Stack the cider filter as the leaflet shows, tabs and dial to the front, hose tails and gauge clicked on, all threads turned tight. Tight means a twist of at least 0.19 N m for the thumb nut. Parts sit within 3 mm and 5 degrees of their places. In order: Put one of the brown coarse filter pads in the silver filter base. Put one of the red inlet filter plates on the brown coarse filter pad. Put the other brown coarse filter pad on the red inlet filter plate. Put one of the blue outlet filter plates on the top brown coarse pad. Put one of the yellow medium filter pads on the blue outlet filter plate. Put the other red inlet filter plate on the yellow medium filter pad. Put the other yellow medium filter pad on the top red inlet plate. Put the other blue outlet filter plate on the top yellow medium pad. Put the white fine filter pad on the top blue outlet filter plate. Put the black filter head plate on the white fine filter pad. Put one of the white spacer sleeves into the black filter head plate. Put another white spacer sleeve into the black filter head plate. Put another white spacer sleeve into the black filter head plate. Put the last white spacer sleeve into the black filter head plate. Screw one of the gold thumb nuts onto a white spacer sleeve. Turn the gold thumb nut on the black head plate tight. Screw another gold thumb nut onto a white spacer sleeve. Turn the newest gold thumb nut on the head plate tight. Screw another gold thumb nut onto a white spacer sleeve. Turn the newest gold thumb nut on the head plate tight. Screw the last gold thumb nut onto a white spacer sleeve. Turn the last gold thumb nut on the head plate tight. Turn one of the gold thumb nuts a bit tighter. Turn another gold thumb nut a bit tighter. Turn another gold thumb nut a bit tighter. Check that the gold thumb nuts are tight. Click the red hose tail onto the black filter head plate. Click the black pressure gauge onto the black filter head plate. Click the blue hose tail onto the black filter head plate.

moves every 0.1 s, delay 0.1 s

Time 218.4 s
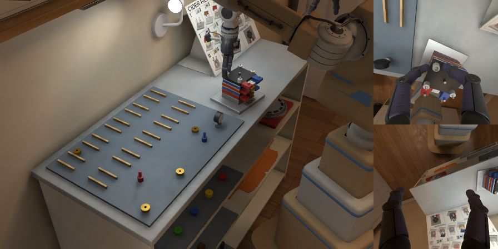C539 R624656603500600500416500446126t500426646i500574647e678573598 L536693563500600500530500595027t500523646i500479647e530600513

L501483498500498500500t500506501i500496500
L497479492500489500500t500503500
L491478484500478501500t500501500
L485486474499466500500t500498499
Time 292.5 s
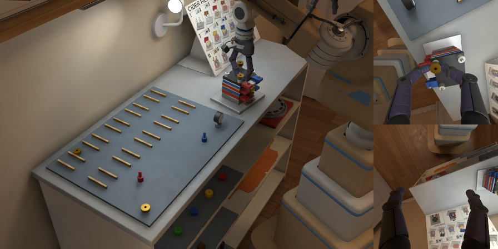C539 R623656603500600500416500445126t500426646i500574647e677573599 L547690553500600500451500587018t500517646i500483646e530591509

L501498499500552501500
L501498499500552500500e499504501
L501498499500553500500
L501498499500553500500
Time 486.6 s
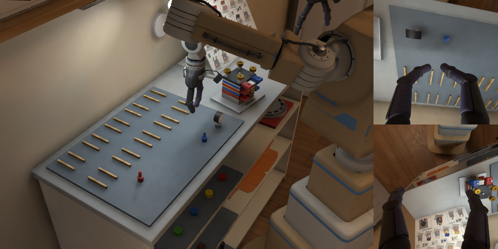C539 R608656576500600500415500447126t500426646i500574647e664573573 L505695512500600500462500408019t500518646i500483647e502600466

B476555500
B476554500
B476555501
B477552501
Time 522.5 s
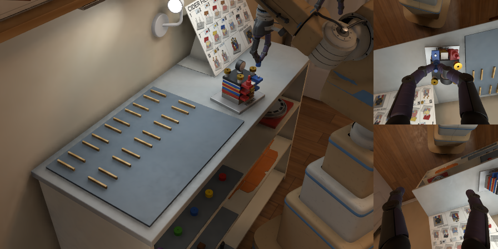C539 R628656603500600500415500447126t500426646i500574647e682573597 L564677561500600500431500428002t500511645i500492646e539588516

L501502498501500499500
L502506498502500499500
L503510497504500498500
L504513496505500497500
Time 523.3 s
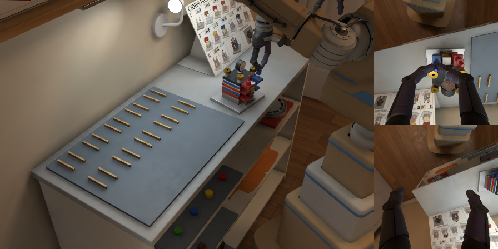C539 R628656603500600500415500447126t500426646i500574647e682573597 L564685559503600505431506428002t500511645i500492646e535593514

L501503499
hold
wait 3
L501498500
L502498500
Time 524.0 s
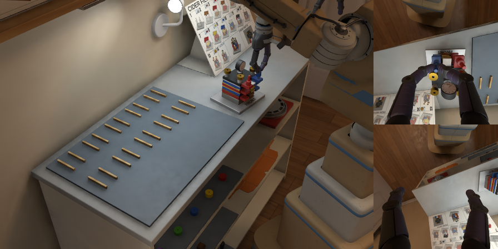C539 R628656603500600500415500447126t500426646i500574647e682573597 L564686559503600505431506428002t500511645i500492646e535595514

hold
hold
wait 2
L501500499
L501502499
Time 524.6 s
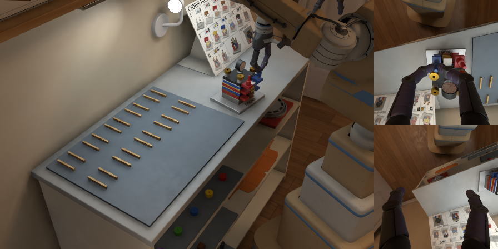C539 R628656603500600500415500447126t500426646i500574647e682573597 L565686560503600505431506428002t500511645i500492646e535595514

L501504499
L501506499
L500507499
L500506499
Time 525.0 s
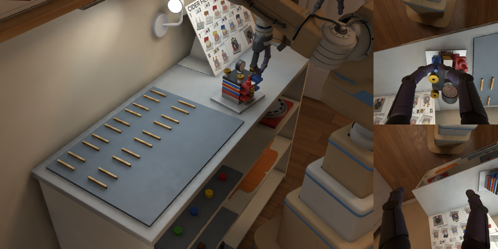C539 R628656603500600500415500447126t500426646i500574647e682573597 L565689559503600505431506428002t500511645i500492646e535596515

L500507499
L500510499
L500512498
hold
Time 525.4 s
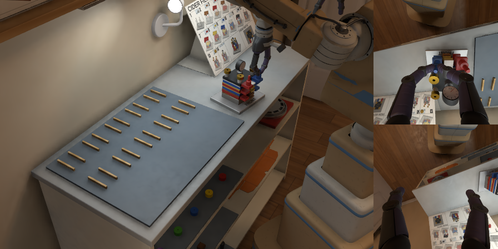C539 R628656603500600500415500447126t500426646i500574647e682573597 L565689560503600506431507428002t500511645i500492645e535597515

L500511498
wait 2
L500508498t500483493i500524488
L500504498t500483492i500526487
L500501498t500482492
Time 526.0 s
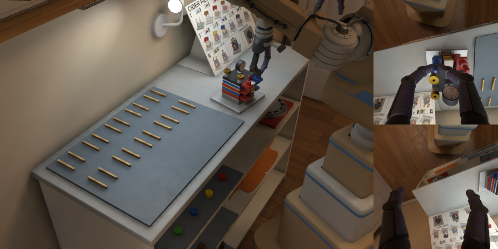C539 R628656603500600500415500447126t500426646i500574647e682573597 L565689560503600506431506428002t500510645i500492645e535597515

L500499498
L500496498
L501495499
L501495499i500527485
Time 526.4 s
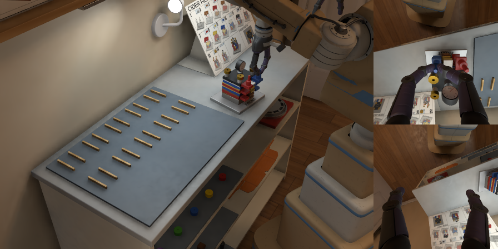C539 R628656603500600500415500447126t500426646i500574647e682573597 L565689559504600505431506428002t500510645i500491646e534597515

hold
hold
L501498499
L501500499t500487493i500521489
L501500499t500495498i500507497
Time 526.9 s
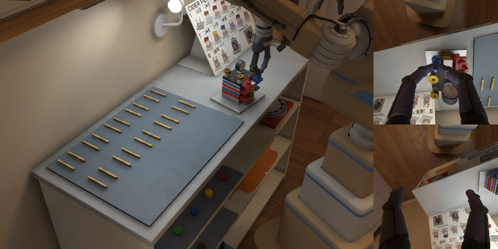C539 R628656603500600500415500447126t500426646i500574647e682573597 L565689559503600505431506428002t500510646i500491646e534597515

Lt500501500i500499500
Lt500503500i500497500
Lt500505500i500495500
Lt500509500i500491500
Lt500506500i500492500
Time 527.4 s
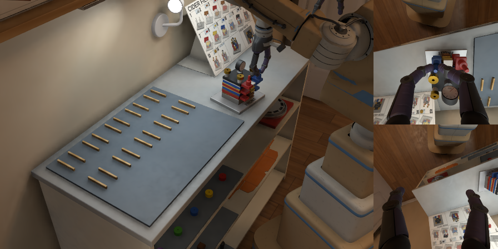C539 R628656603500600500415500447126t500426646i500574647e682573597 L565689559503600505431506428009t500514646i500488647e534597515

Lt500503500i500495500
Li500499500
hold
hold
L501491499
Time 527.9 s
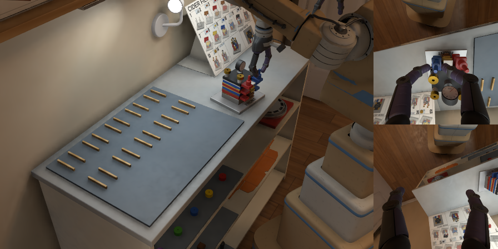C539 R628656603500600500415500447126t500426646i500574647e682573597 L565689559503600505431506428021t500519646i500481647e534597515

L500481499t500506500i500494500e503487497
L499468496t500514500i500485500e503479491
L496461491i500486500e500477484
L486472476e489485473
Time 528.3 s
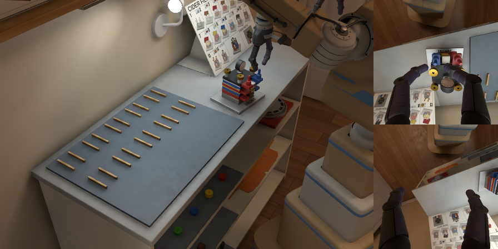C539 R628656603500600500415500447126t500426646i500574647e682573597 L564680558503600506431506428038t500528646i500473647e535592513

L476489462
L471498455
L471499454
L473497455
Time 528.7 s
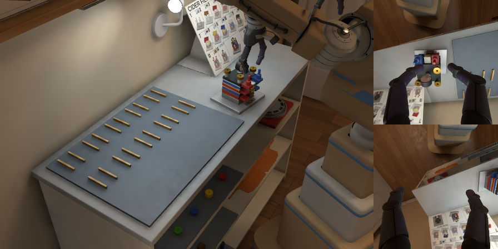C539 R628656603500600500415500447126t500426646i500574647e682573597 L554675543503600506431507428050t500533646i500467647e527588497

L474494454e489501450
L477492455e495499450
L480491457e497504453
L486493468
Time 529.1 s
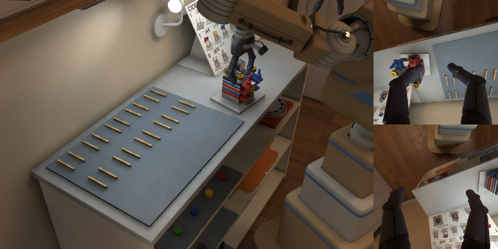C539 R628656603500600500415500447126t500426646i500574647e682573597 L542673523504600506431507428050t500533646i500467647e521590473

L491495479
L496497490
hold
hold
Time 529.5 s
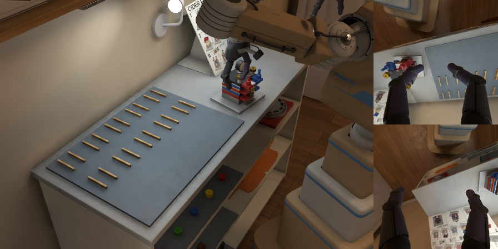C539 R628656603500600500415500447126t500426646i500574647e682573597 L539671516504600506431507428050t500533646i500467647e521593462

hold
L501498499
hold
hold
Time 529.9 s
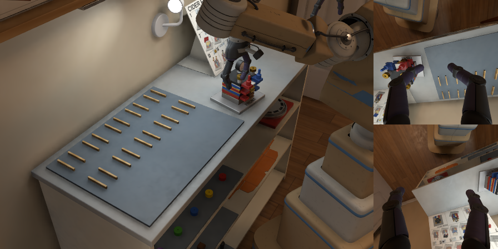C539 R628656603500600500415500447126t500426646i500574647e682573597 L538671515503600505431506428050t500533646i500467647e521593462

hold
hold
hold
hold
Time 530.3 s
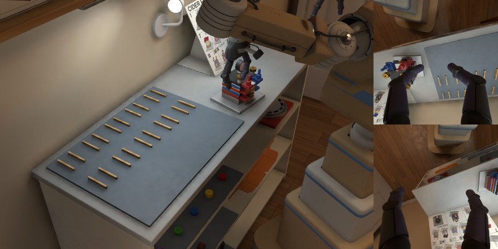C539 R628656603500600500415500447126t500426646i500574647e682573597 L538671515503600505431506428050t500533646i500467647e521593462

hold
hold
hold
hold
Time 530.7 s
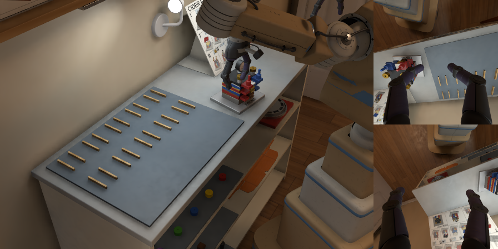C539 R628656603500600500415500447126t500426646i500574647e682573597 L538671515503600505431506428050t500533646i500467647e521593462

done
